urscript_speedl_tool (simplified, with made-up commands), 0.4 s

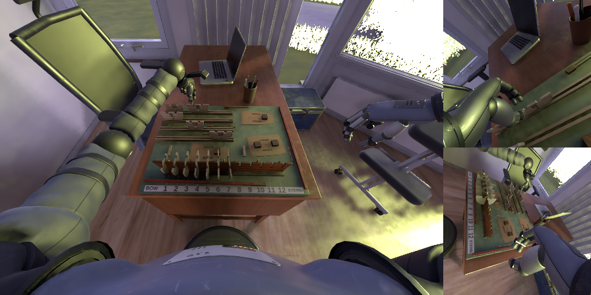R 369 318 250, 0 100 0, -76 0 66, 20, tips 15 29 125, 24 64 125, 6 64 125, -10 40 66, -21 39 60. L -145 455 608, 1 100 -1, -1 -1 -100, 16, tips 15 -31 124, 24 -62 125, 7 -62 125, -10 -40 66, -22 -39 60. Base. Head 0 54. Camera 568, 0 82 57, 100 0 0

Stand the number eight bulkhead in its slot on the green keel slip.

right: speedl(in_tool([0.000, 0.000, 0.000, 0.00, 0.00, 0.00]), a=5)
right: rq_move(202)
right: set_thumb([0.000, 0.000, 0.000])
right: set_index([0.000, 0.000, 0.000])
right: set_middle([0.000, 0.000, 0.000])
right: set_ring([0.000, 0.000, 0.000])
right: set_little([0.000, 0.000, 0.000])
left: speedl(in_tool([-0.001, -0.002, 0.011, 0.01, 0.00, -0.01]), a=5)
left: rq_move(212)
left: set_thumb([0.000, 0.000, 0.000])
left: set_index([0.000, 0.000, 0.000])
left: set_middle([0.000, 0.000, 0.000])
left: set_ring([0.000, 0.000, 0.000])
left: set_little([0.000, 0.000, 0.000])
set_base([0.000, 0.000, 0.000])
set_head([0.00, 0.00])
